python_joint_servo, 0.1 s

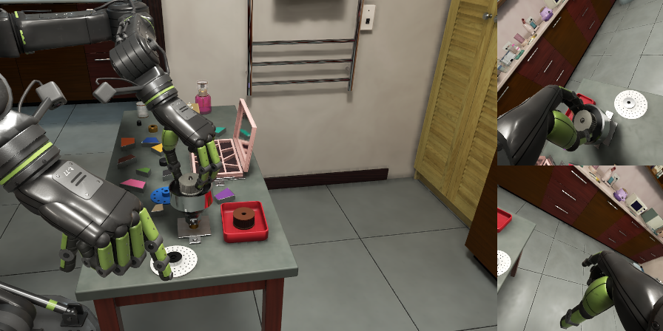R joints 90 66 -80 125 -118 82 -115, 460 -262 158, 1 0 -100, 99 -11 1, 70, tips 15 -11 123, 15 104 124, 6 44 74, -10 40 66, -22 39 59. L joints 92 29 -92 107 60 -67 60, 500 19 112, 0 0 -100, -92 40 0, 33, tips 16 -22 124, 24 -70 125, 7 -71 125, -10 -43 56, -22 -42 51. Torso joints 225. Base. Camera 614 -612 482, -2 88 -48, 100 2 1
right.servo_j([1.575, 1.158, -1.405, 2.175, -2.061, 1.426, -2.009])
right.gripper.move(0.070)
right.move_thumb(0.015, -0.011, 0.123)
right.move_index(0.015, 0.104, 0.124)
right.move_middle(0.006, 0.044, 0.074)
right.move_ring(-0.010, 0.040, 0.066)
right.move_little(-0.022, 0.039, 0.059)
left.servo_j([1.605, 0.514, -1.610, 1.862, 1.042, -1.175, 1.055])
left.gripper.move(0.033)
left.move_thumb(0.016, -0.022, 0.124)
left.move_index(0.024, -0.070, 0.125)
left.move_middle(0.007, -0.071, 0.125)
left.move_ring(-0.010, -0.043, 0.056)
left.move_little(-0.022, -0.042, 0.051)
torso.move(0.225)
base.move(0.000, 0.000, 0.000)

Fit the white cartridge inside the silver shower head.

right.servo_j([1.575, 1.158, -1.405, 2.174, -2.061, 1.426, -2.010])
right.gripper.move(0.047)
right.move_thumb(0.015, 0.004, 0.124)
right.move_index(0.015, 0.087, 0.121)
right.move_little(-0.021, 0.040, 0.059)
left.servo_j([1.585, 0.514, -1.622, 1.861, 1.022, -1.166, 1.061])
left.gripper.move(0.018)
left.move_thumb(0.020, -0.061, 0.109)
left.move_index(0.021, -0.051, 0.119)
left.move_middle(0.006, -0.052, 0.119)
left.move_little(-0.021, -0.041, 0.052)
